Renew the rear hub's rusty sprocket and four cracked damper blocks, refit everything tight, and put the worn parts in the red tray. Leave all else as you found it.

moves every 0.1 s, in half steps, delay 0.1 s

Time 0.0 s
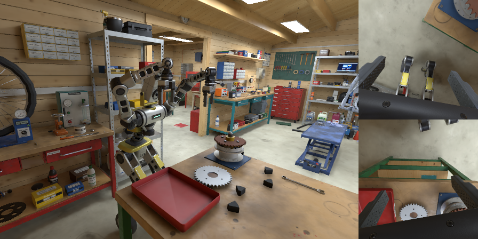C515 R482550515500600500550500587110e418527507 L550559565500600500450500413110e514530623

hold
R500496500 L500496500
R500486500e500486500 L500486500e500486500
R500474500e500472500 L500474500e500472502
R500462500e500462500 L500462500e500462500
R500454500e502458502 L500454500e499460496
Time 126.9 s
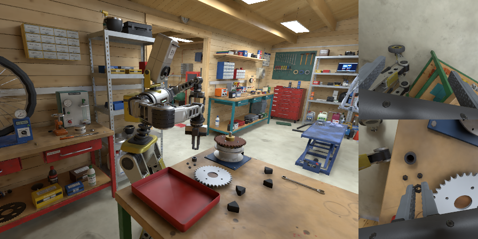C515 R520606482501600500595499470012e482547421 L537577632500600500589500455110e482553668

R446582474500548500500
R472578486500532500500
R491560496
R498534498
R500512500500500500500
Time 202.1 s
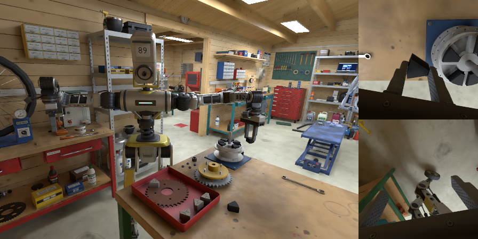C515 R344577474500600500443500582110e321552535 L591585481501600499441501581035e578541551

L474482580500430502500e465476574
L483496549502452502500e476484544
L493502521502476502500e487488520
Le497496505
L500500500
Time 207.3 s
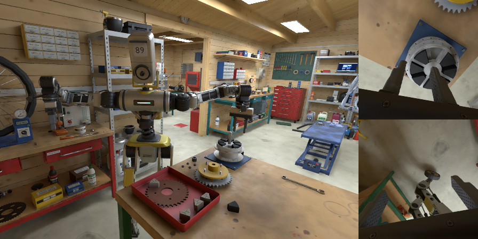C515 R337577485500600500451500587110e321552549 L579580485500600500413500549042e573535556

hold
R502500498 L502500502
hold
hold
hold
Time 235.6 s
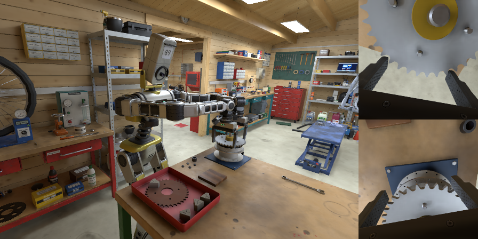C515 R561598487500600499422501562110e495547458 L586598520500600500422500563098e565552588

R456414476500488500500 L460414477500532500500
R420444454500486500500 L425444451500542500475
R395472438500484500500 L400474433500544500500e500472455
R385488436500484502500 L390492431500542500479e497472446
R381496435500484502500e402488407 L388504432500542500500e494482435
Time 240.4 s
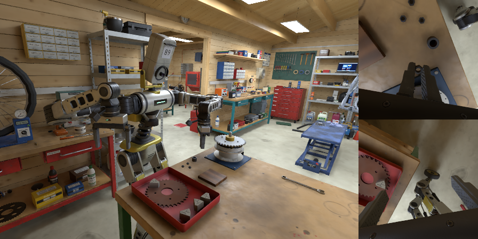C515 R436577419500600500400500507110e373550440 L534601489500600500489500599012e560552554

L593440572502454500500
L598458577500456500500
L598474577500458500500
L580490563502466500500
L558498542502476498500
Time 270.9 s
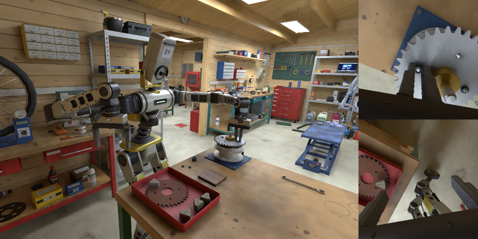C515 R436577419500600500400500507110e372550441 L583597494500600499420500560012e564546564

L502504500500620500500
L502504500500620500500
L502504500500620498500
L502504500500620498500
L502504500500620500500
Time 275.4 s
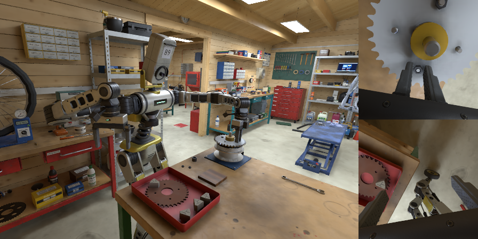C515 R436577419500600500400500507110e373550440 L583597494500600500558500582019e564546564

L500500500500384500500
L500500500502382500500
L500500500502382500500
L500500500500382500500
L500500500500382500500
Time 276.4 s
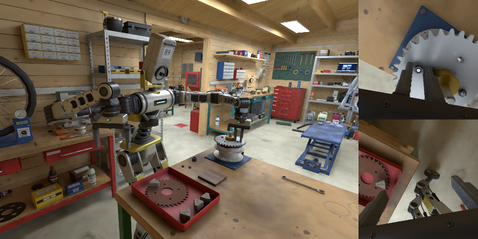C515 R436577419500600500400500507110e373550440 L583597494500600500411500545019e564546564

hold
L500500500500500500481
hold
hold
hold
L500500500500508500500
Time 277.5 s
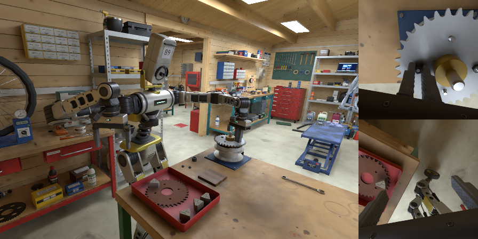C515 R436577419500600500400500507110e373550440 L583597494500600500458500591012e563546564

L500500500500618500500
L500500500500618500500
L500500500500618500500
L500500500500618500500
L500500500500618500500
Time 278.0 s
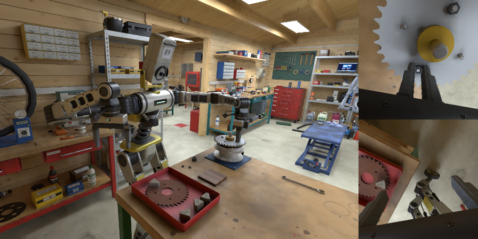C515 R436577419500600500400500507110e373550440 L583597494500600500561500579012e563547564

L500500500500618500500
L500500500500616500500
L500500500500616500500
L500500500500618502500
L500500500500618502500
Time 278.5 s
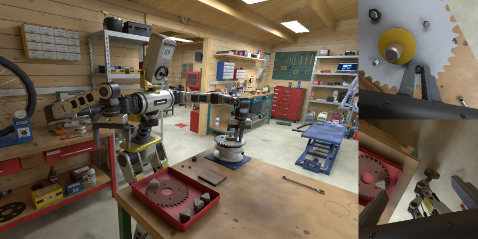C515 R436577419500600500400500507110e373550440 L583597494500600500598500483012e563547564

L500502500500618500500
L500502500500618500500
L500502500500618500500
L500502500500618500500
L500502500500618500500
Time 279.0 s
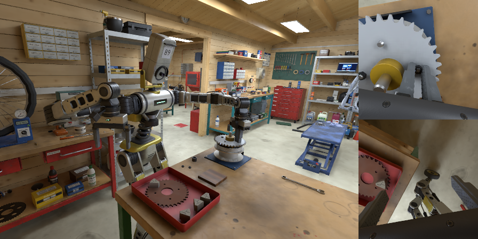C515 R436577419500600500400500507110e373550440 L583597494500600500530500405012e564547564

L500502500500616500500
L500502500500616500500
L500502500500618500500
L500502500500610500500
L500502500500570500500
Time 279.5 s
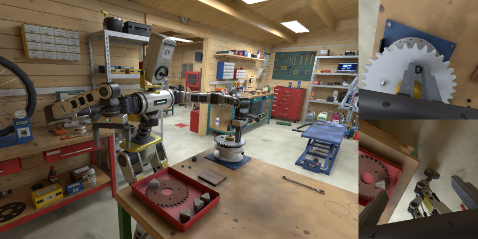C515 R436577419500600500400500507110e373550440 L583597494500600500430500429012e564548564

L500500500500526500510
L500500500500504500507
hold
L500500500
L500500500500492500500
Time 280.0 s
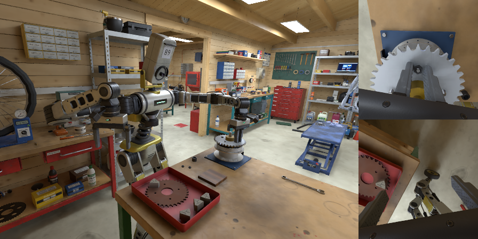C515 R436577419500600500400500507110e373550440 L583597494500600500416500445019e564548564

L500500500500452500500
L500500500500408500500e500492500
L500500500500386500500
L500498500500382500500
L500500500500382500500
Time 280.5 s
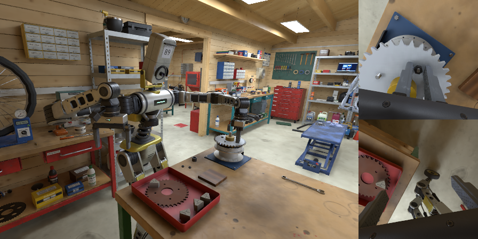C515 R436577419500600500400500507110e373550440 L583597494500600500469500405019e564547564

L500500500500382500500
L500500500500382502500
L500500500500382502500
L500500500500384500500
L500500500500384500500
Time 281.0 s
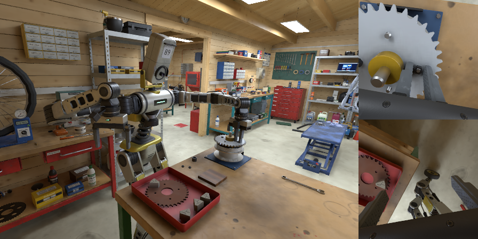C515 R436577419500600500400500507110e373550440 L583597494500600500562500422019e564547564

L500500500500382500500
L500500500500382500500
L500500500500382500500
L500500500500382500500
L500500500500382500500
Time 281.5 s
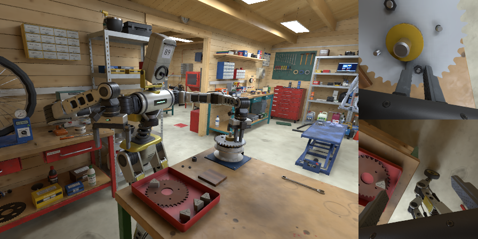C515 R436577419500600500400500507110e373550440 L583597494500600500596500529019e564547564

L500500500502384500500
L500500500502384500500
L500500500500382500500e500490498
L500500500500382500500
L500500500500382500500
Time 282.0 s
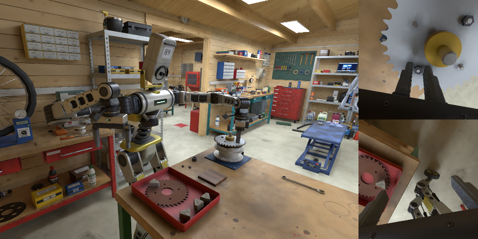C515 R436577419500600500400500507110e373550440 L583597494500600500529500596019e563547564

L500502500500382500500
L500500500500382500500
L500500500500382500500
L500500500500390500500
L500500500500432500500
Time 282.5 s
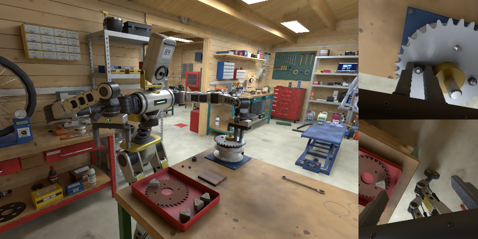C515 R436577419500600500400500507110e373550440 L583597494500600500421500562019e564546564

L500500500502476500500
hold
L500500500500500500500
hold
hold
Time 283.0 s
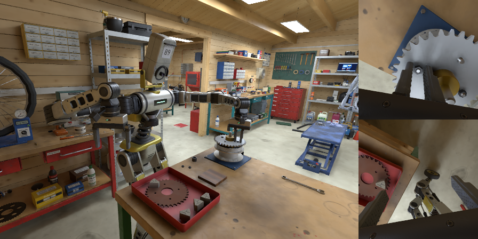C515 R436577419500600500400500507110e373550440 L583597494500600500411500545019e563546564

L500500500500500500481
hold
hold
hold
L500500500500508500500
L500500500500548500500
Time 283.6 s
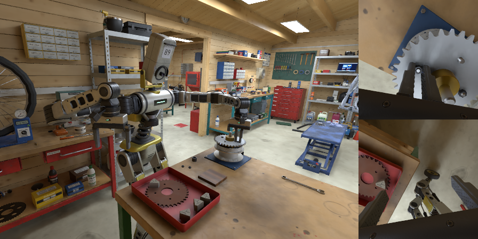C515 R436577419500600500400500507110e373550440 L583597494500600500410500545012e564546564

L500500500500592500500
L500500500500614500500
L500500500500618500500
L500500500500618500500
L500500500500618500500
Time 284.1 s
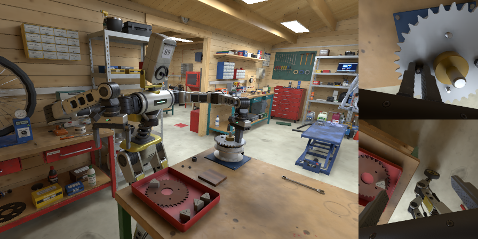C515 R436577419500600500400500507110e373550440 L583597494500600500468500595012e563546564

L500500500500616500500
L500500500500616500500
L500500500500618500500
L500500500500618500500
L500500502500618500500
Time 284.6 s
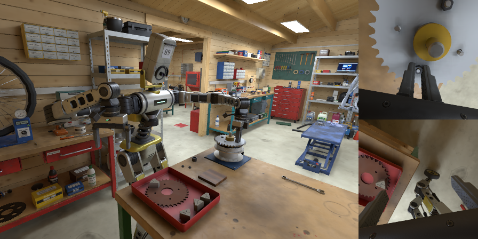C515 R436577419500600500400500507110e373550440 L583597494500600500569500572012e563547564

L500500502500618502500
L500500502500618502500
L500500500500616500500
L500500500500616500500
L500500500500618500500
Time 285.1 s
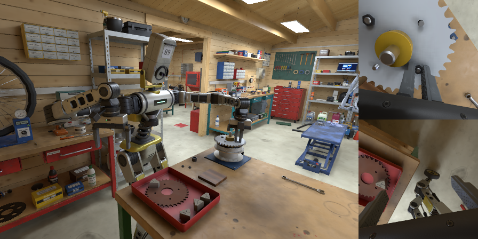C515 R436577419500600500400500507110e373550440 L583597494500600500596500472012e564547564

L500500502500618500500
L502500500500618500500
L502500500500618500500
L502500500500618500500
L502500500500618500500
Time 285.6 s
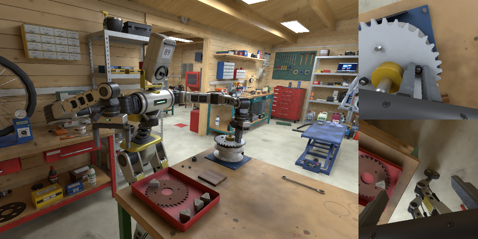C515 R436577419500600500400500507110e373550440 L583597494500600500519500402012e564547564

L502500500500616500500
L502500500500616500500
L500500500500610500500
L500500500500570500500
L500500500500526500510
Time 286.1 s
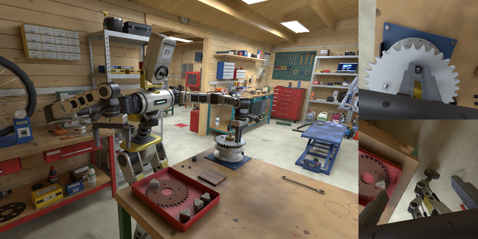C515 R436577419500600500400500507110e373550440 L583598494500600500430500429012e564548564

L500500500500504500507
hold
hold
L500500500500492500500
L500500500500454500500
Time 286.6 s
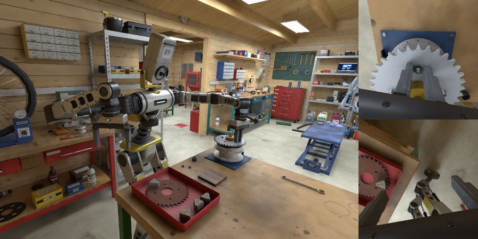C515 R436577419500600500400500507110e373550440 L583598494500600500417500444019e564548564

L500500500500412500500
L500500500500390500500
L500500500500388500500
L500500500500388500500e500492498
L500500500500386500500
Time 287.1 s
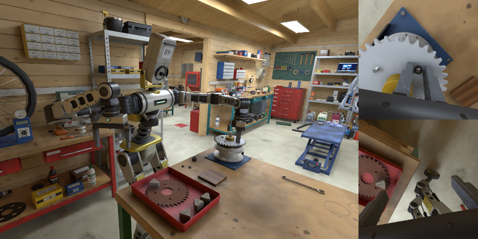C515 R436577419500600500400500507110e373550440 L583598494500600500487500401019e564548564

L500500500500386500500
L500500500500388500500
L500500500500388500500
L500500500500388500500
L500500500500388500500
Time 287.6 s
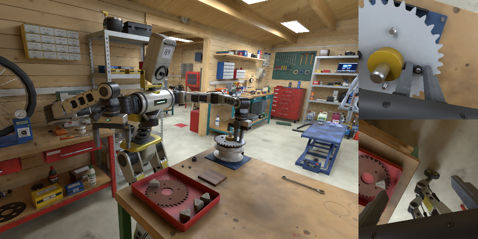C515 R436577419500600500400500507110e373550440 L583597494500600500579500439019e564547564

L500500500500386500500
L500500500500386500500
L500500500500388500500
L500500500500388500500
L500500500500388500500
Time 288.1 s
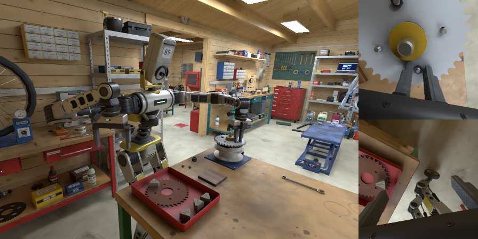C515 R436577419500600500400500507110e373550440 L583597494500600500592500538019e564547564

L500500500500388500500
L500500500500386500500
L500500500500386500500
L500500500502396500500
L500500500502434500500
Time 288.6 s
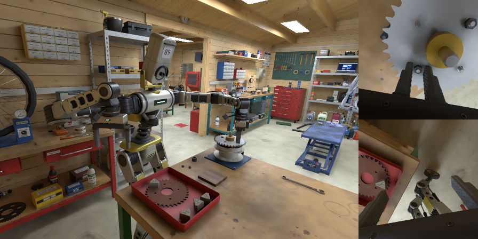C515 R436577419500600500400500507110e373550440 L583598494500600500514500599019e564547564

L498500500500476500481
hold
L500500500500500500500
hold
L500500500500508500500
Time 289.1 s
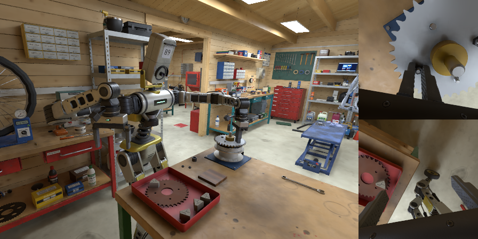C515 R436577419500600500400500507110e373550440 L583598494500600500494500600012e564547564

L500500500500544500500
L500500500500584500500
L500500500500604500500
L500500500500608500500
L500500500500608500500
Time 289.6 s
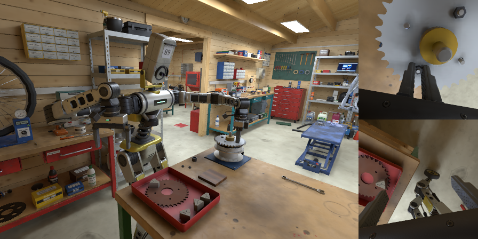C515 R436577419500600500400500507110e373550440 L583598494500600500553500585012e564547564

L500500500500608500500
L500500500500608500500
L500500500500610500500
L500500500500610500500
L500500500500608500500
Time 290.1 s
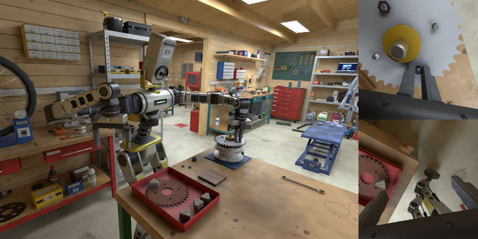C515 R436577419500600500400500507110e373550440 L583598494500600500600500500012e564548564

L500500500500608500500
L500500500500608500500
L500500500500608500500
L500502500500608500500
L500502500500608500500
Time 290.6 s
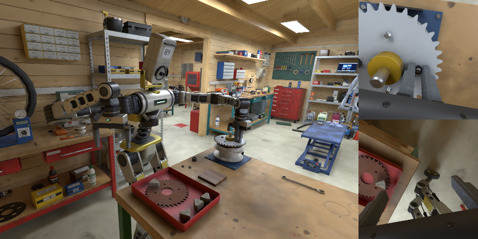C515 R436577419500600500400500507110e373550440 L583598494500600500554500416012e564548564

L500502500500608500500
L500502500500608500500
L500502500500602500500
L500502500500564500500
L500502500500524500500
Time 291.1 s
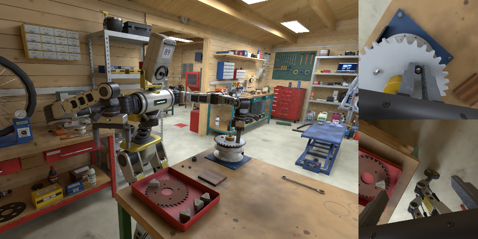C515 R436577419500600500400500507110e373550440 L583598494500600500464500407013e564548564

L500502500500506500500
hold
hold
hold
L502502500500500500510
L502502500500500500506
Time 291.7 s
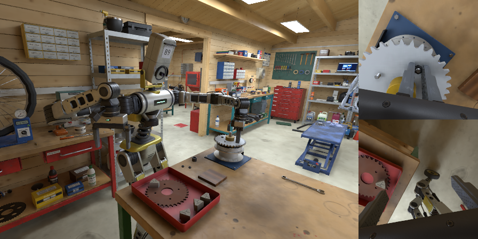C515 R436577419500600500400500507110e373550440 L583598494500600500460500409013e564548564

hold
hold
L500488500500494500500
L498460500500480500500
L483448494500456500500e497466495
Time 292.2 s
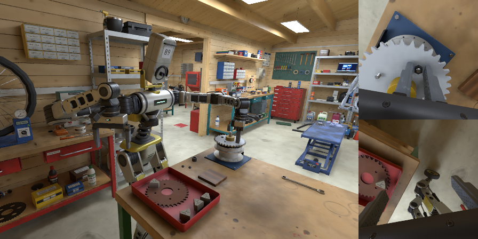C515 R436577419500600500400500507110e373550440 L583597494500600500461500408019e564547564

L452464485500426500500e497476493
L431486477500404500500e496488489
L422498473500396500500e496496483
L418504474500394500503
L416508473500394500500
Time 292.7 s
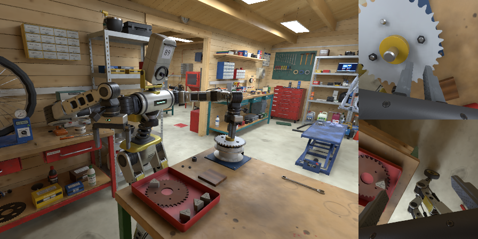C515 R436577419500600500400500507110e373551440 L570589490500600500529500404019e563543562

L416512473500392502500
L416514471500390502500
L418518472500390500500
L420528474500388500500
L422540475500386500500
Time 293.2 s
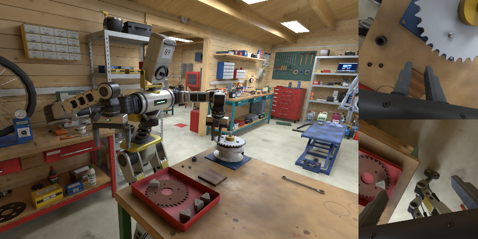C515 R436577419500600500400500507110e373550440 L547593483500600500596500472022e560543554

L424550475500384500500
L424552475500384500500
L424550475500384500500
L424548475500386500500
L437548478498404500500
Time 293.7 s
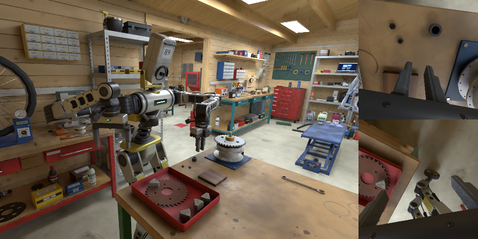C515 R436577419500600500400500507110e373550440 L526605476500600501571500570022e555548542

L454546486498430500500
L475530492500460500500
hold
hold
hold
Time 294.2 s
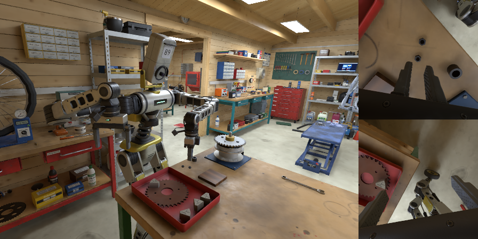C515 R436577419500600500400500507110e373550440 L515614473500600501524499597022e550553536

L502530498
L502560498
L500562500
L500544500498500502500
L500524500
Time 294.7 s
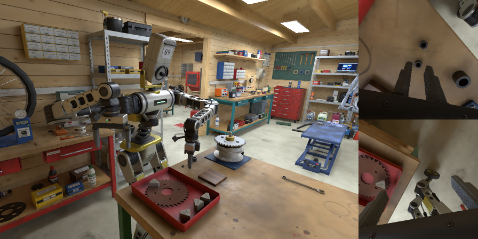C515 R436577419500600500400500507110e373550440 L516624473500600501524500597022e549558536

L500510500
hold
hold
L500498500500500500478
hold
